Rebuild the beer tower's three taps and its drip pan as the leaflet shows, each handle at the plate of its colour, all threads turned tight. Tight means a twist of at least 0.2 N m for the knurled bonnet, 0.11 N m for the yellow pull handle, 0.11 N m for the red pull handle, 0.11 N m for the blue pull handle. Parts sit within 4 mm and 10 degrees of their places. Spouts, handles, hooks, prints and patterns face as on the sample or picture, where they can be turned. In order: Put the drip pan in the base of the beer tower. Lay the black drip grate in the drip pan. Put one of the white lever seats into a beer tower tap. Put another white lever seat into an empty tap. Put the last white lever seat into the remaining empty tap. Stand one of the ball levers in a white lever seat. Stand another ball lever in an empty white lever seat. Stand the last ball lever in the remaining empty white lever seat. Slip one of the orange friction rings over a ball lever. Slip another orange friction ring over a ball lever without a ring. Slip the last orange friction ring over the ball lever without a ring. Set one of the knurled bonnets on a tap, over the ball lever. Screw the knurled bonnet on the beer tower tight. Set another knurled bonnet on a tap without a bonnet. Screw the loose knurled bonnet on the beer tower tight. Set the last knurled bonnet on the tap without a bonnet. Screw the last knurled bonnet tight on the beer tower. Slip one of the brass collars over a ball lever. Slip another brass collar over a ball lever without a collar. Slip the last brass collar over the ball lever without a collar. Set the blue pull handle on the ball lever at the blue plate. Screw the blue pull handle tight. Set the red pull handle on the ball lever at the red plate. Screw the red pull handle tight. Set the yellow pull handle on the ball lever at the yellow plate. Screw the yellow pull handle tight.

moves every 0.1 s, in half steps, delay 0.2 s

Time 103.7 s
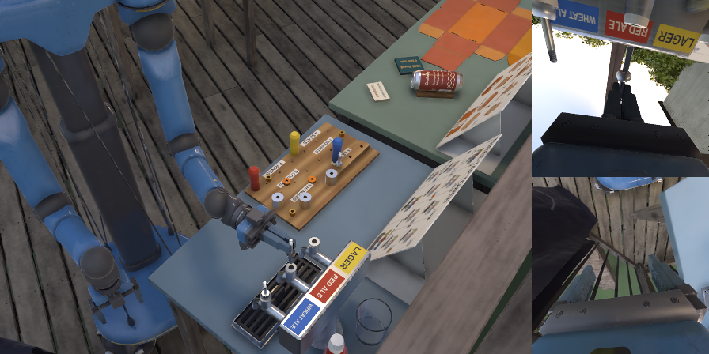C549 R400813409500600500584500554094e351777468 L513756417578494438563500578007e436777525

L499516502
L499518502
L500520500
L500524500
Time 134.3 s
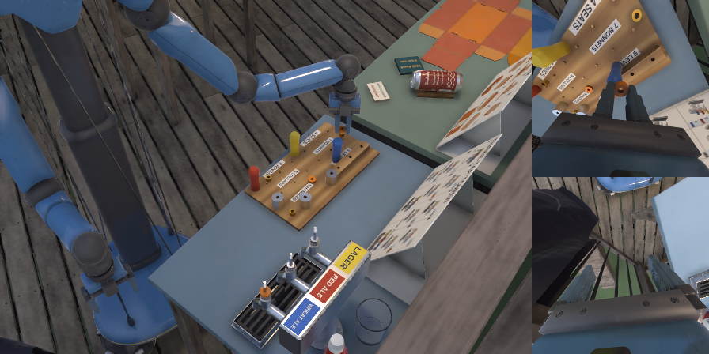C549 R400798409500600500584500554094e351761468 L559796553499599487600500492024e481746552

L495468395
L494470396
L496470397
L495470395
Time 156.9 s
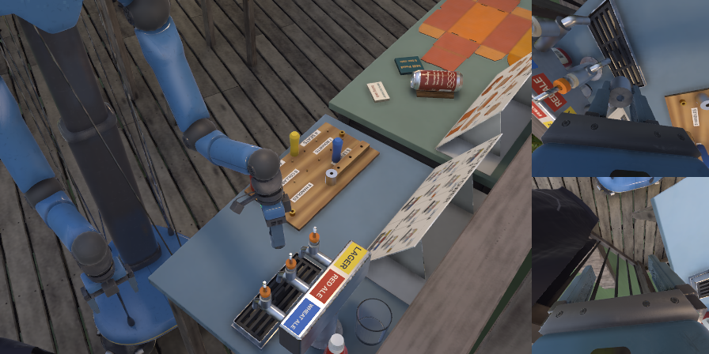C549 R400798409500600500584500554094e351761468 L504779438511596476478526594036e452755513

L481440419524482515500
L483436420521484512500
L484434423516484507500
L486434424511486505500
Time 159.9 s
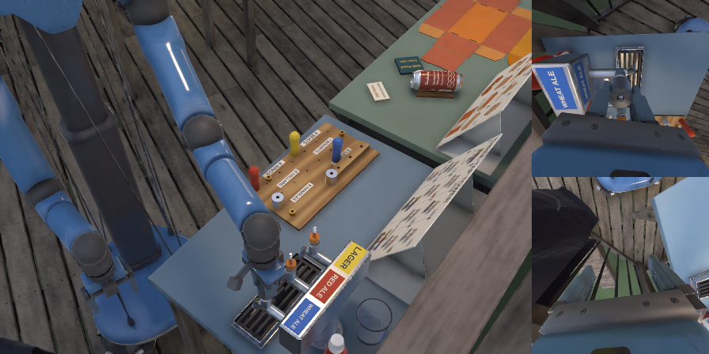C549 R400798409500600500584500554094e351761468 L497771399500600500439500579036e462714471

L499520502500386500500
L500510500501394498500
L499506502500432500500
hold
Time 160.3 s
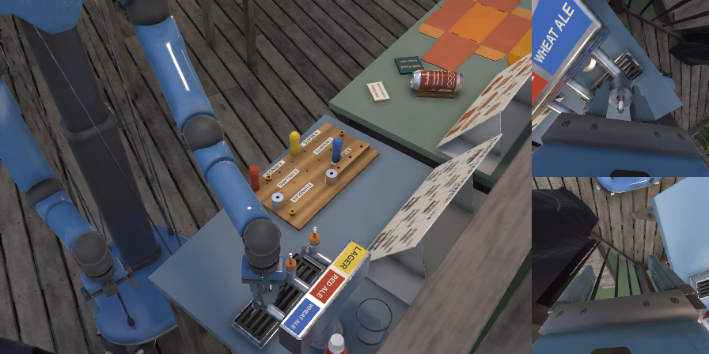C549 R400798409500600500584500554094e351761468 L497776399500600500400500507036e462715471

L500504500500492500500
hold
hold
L500504500502546501500
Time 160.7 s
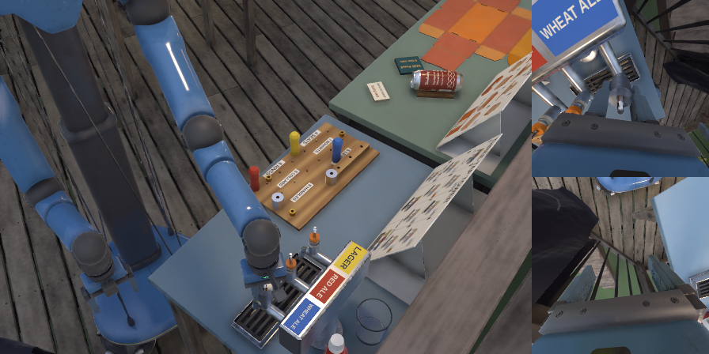C549 R400798409500600500584500554094e351761468 L497777399500600500402500479037e462715471

L500504500500596500500
L500504500500618500500
L500504500500620500500
L500504500500620500500
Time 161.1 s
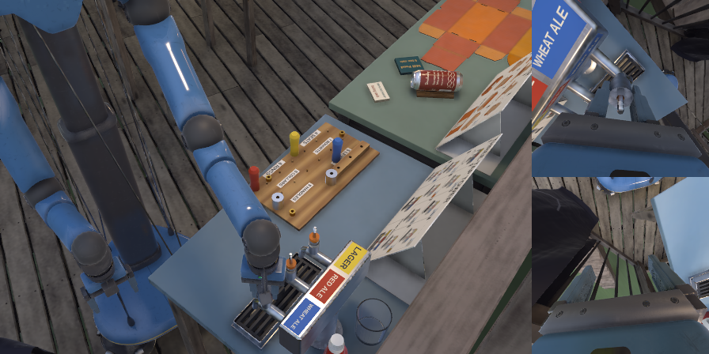C549 R400798409500600500584500554094e351761468 L497777399500600500403500524037e462715471

L498504499500622500500
L497504501500622500500
L497502501500622500500
L497502501500622500500
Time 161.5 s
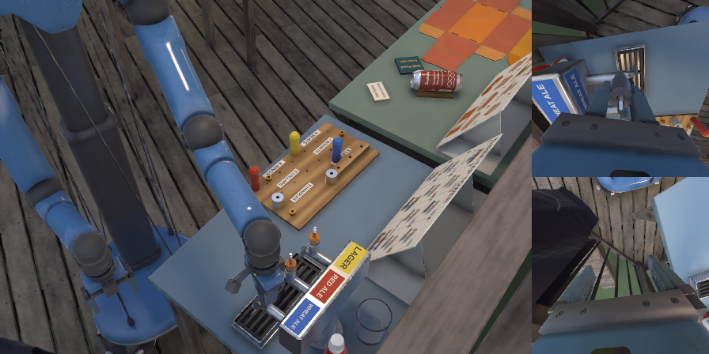C549 R400798409500600500584500554094e351761468 L497777399500600500448500585037e462714471

L497502501500622500500
L497502501500620500500
L497502501500620500500
L497502503500622500500
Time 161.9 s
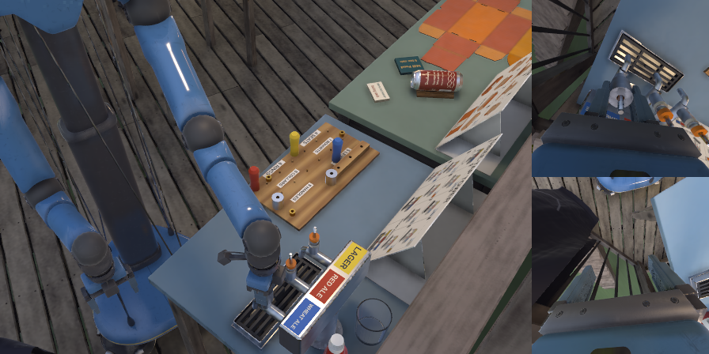C549 R400798409500600500584500554094e351761468 L497777399500600500545500589037e462715471

L498502504500622500500
L498502504500622500500
L498502504500622500500
L498502504500620500500
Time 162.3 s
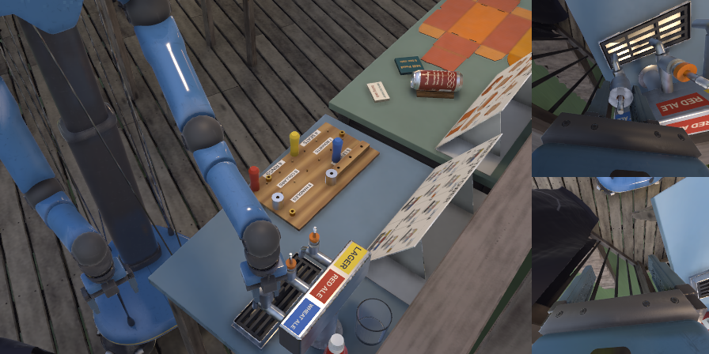C549 R400798409500600500584500554094e351761468 L497777398500600500598500520037e462715471

L498502504500620500500
L499502502500622500500
L501502503500622500500
L501502503500622500500
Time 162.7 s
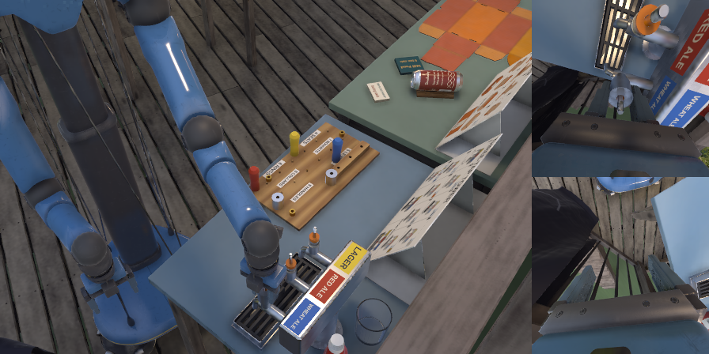C549 R400798409500600500584500554094e351761468 L497777398500600500583500445037e462715471

L501502503500620500500
L501502503500620500500
L501502503500620500500
L502502501500620500500
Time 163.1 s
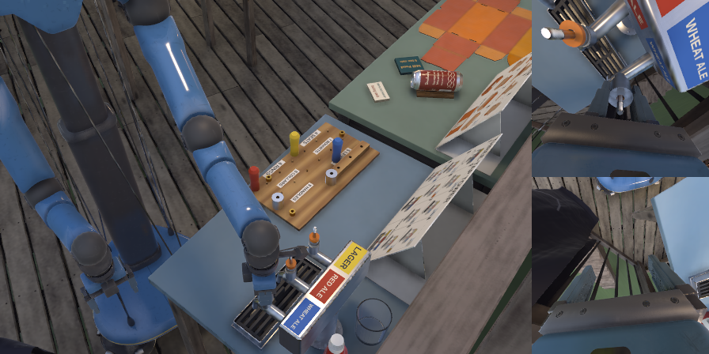C549 R400798409500600500584500554094e351761468 L497777399500600500497500400037e462715471

L502502501500612500500
L502502501500570500500
hold
hold
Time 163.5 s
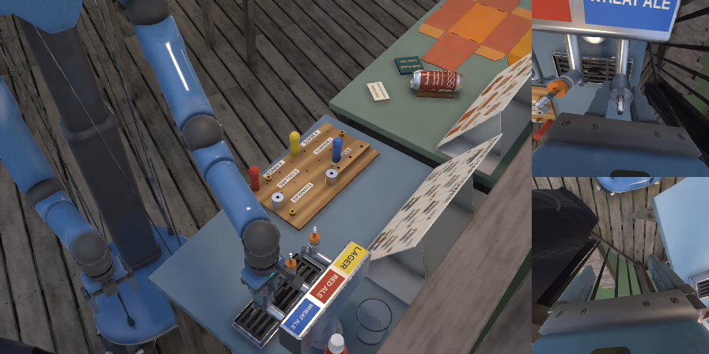C549 R400798409500600500584500554094e351761468 L497777399500600500424500435037e462715471

L500502500500500500500
L500502500502500501510
L500502500502500501507
hold
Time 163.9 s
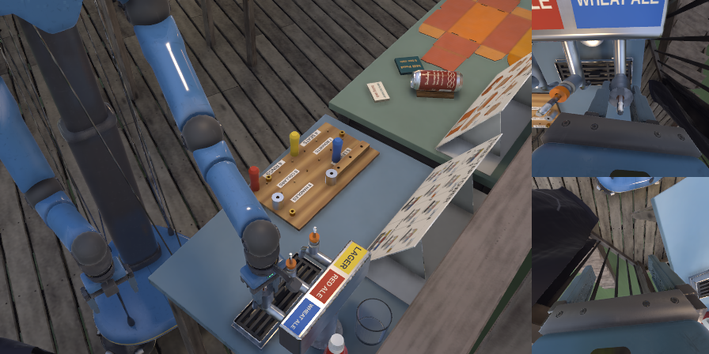C549 R400798409500600500584500554094e351761468 L497777399500600500421500439037e462715471

hold
L500500500500490500500
L500500500500450500500
L499498502500406500500
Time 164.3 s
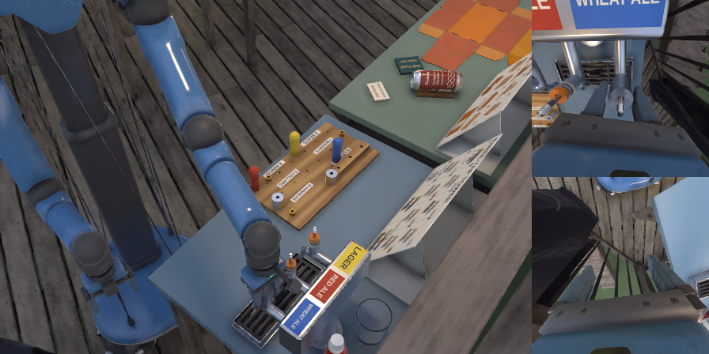C549 R400798409500600500584500554094e351761468 L497778399500600500422500438044e462714471

L499498502500386500500
L499500502501382498500
L500498500501380498500
L500498500500382500500
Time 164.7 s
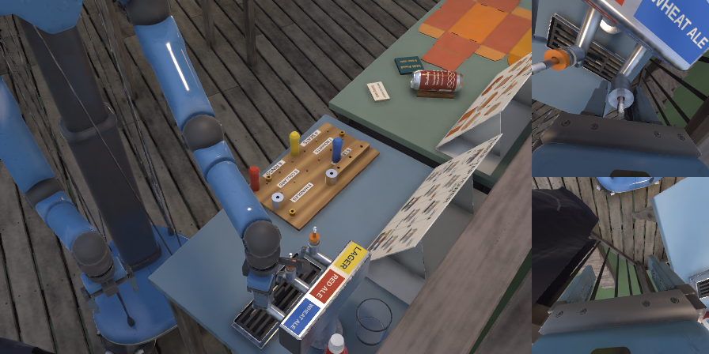C549 R400798409500600500584500554094e351761468 L497778399500600500480500402044e462714471

L500500500500382500500
L500500500500380500500
L500498500500382500500
L500498500500382500500
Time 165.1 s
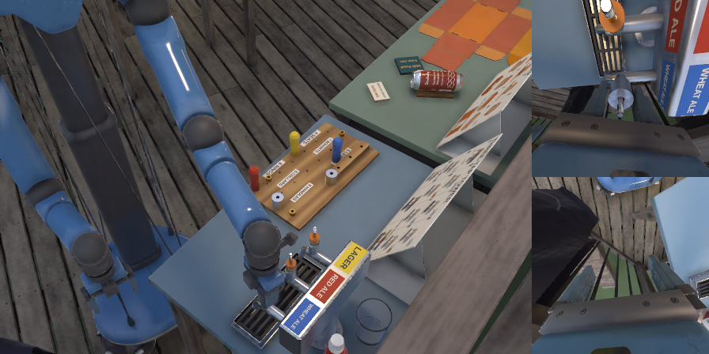C549 R400798409500600500584500554094e351761468 L497778399500600500564500424044e462715471

L500500500500382500500
L500500500500382500500
L499500502502382501500
L499498502502382501500
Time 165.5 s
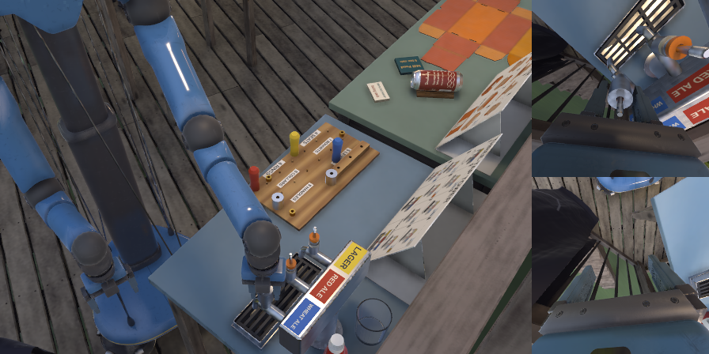C549 R400798409500600500584500554094e351761468 L497778399500600500600500503044e462715471

L500498500501382498500
L500500500501380498500
L498500499500380500500
L500500500500382500500
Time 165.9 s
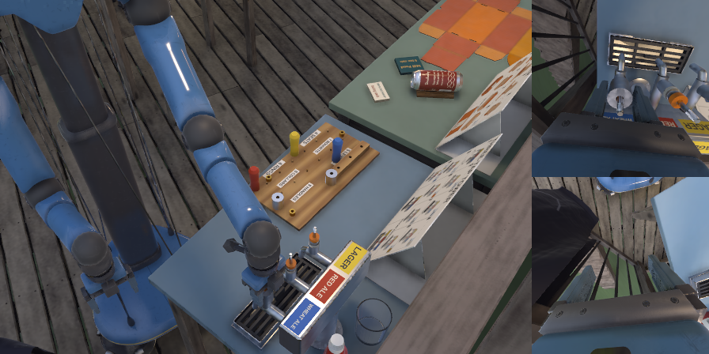C549 R400798409500600500584500554094e351761468 L497777399500600500560500580044e462714471

L499500502500382500500
L499498502500382500500
L500500500500382500500
L500500500501382498500
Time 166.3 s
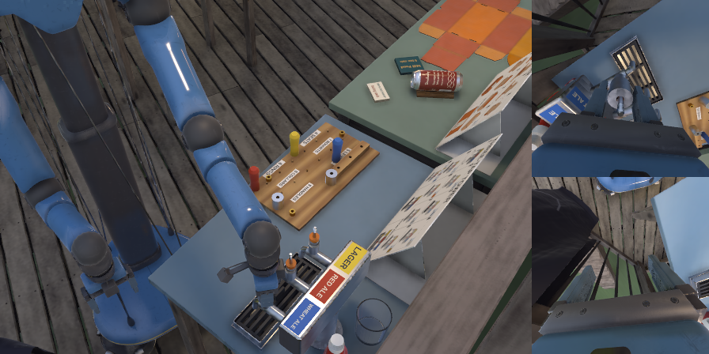C549 R400798409500600500584500554094e351761468 L497778399500600500474500597044e462714471

L500498500501382498500
L500498500500382500500
L500500500500380500500
L499500502500388500460
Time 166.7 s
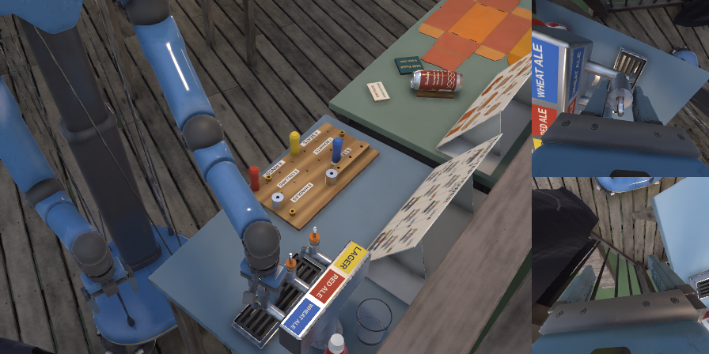C549 R400798409500600500584500554094e351761468 L497778399500600500414500550044e462714471

L499500502500432500460
L500500500500476500460
hold
L500498500500502500461
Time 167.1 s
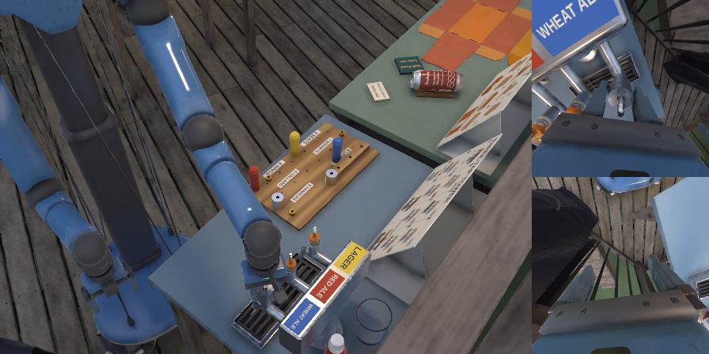C549 R400798409500600500584500554094e351761468 L497778399499600500403500477044e462714471

L500498500
L500498500500508500500
L500498500500550500500
L500498500500594500500
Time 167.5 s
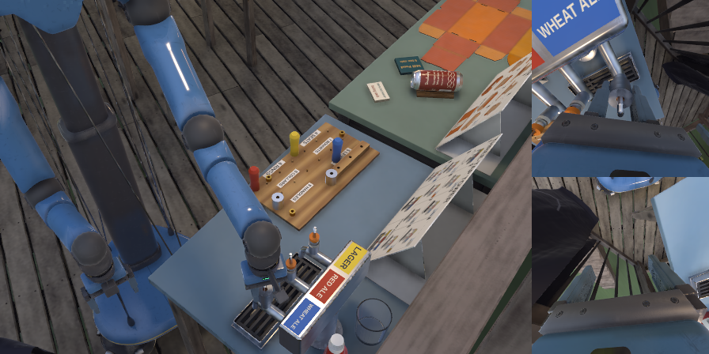C549 R400798409500600500584500554094e351761468 L497778399499600500402500478038e462714471

L500498500500614500500
L500498500498618499500
L500498500498618499500
L500498500500618500500
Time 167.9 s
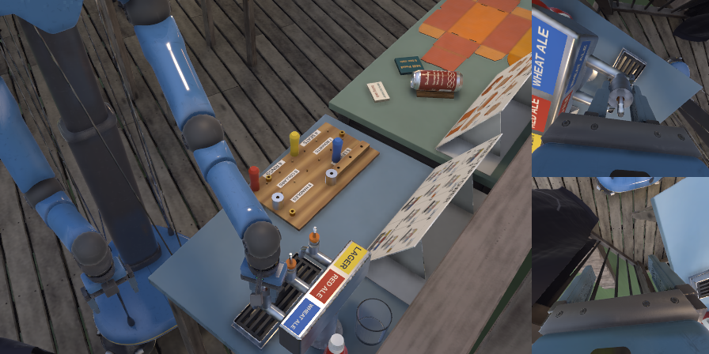C549 R400798409500600500584500554094e351761468 L497778399500600500411500546038e462714470

L499498502499620502500
L499498502499620502500
L497498501499618502500
L497498501499618502500
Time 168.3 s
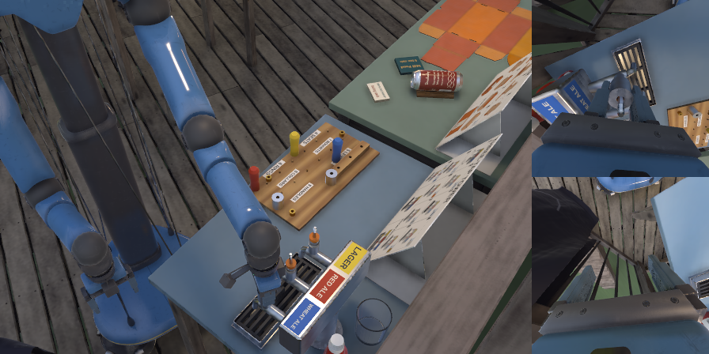C549 R400798409500600500584500554094e351761468 L497778399500600500481500598038e462714471

L497498501499618502500
L499498502499618502500
L499498502499618502500
L499498502501618503500
